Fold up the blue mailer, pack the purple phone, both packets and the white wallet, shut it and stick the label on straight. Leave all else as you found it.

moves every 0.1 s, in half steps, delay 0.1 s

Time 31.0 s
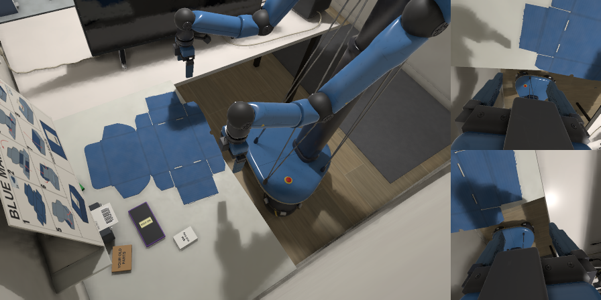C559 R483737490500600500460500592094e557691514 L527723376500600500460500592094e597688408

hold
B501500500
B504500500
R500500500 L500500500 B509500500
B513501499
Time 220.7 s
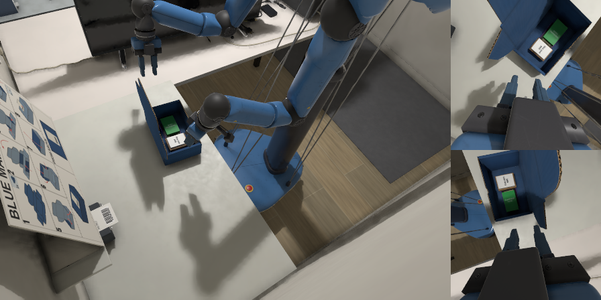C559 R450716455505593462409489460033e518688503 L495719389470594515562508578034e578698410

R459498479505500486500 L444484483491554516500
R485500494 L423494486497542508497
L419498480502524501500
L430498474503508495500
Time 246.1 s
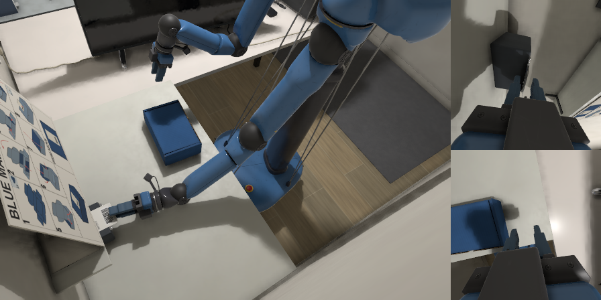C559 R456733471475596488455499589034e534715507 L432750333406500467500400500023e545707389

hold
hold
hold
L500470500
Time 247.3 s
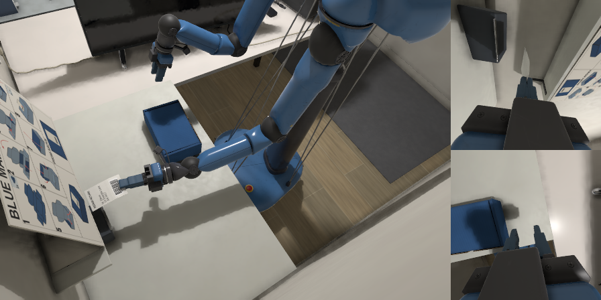C559 R455734471475596488455499589034e534715507 L442730353406498466501400501000e566717404

L555502611508498488500
L554502608507498490500
L554504608506500492500
L553508610504500491500
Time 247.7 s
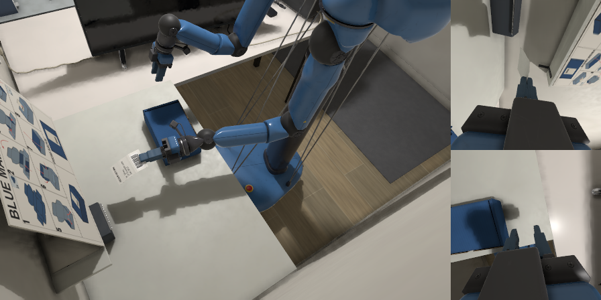C559 R455733471475596488455499589034e534715507 L454731378407508464493400495000e585718413

L552510611503502492500
L551508613503504495500
L551508613502506497500
L551510613498508499500
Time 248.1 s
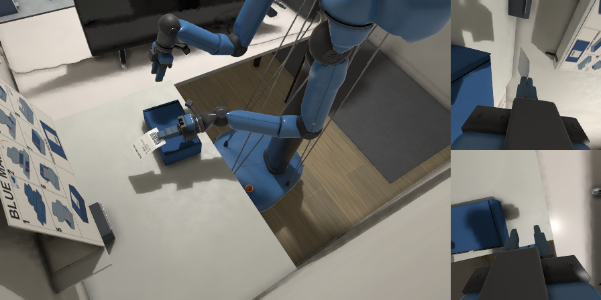C559 R455733471475596488455499589034e534715507 L466732402407514466488401493000e599717410

L551510613498510503500
L549510609498512506500
L541508599497512508500
L525506566498508506500
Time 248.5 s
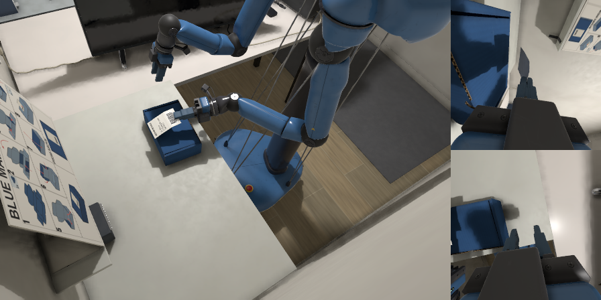C559 R455733471475596488455499589034e534715507 L478734426405511472490401495000e602716401

L510504531
L502504511
L499502504
hold
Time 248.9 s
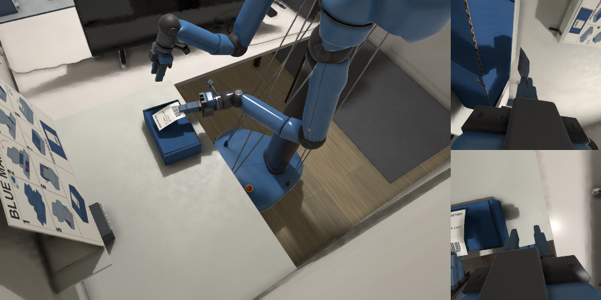C559 R455734471475596488455499589034e534715507 L480735432404509474492400496000e599716399

hold
R506500453502500497500 L502520501
R513504404502500494500 L503540502
R515504386501500491500 L502544501
R517504388501500491500 L500536500
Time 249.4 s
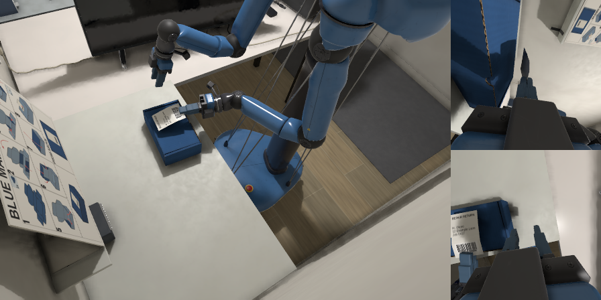C559 R457734461477597489455500589034e532713502 L481739433404509474492400496000e599716399

R517504388502500489500 L500528500
R516504392502500487500 L502520501
R515508401504500483500 L502510501
R516520414508500481500
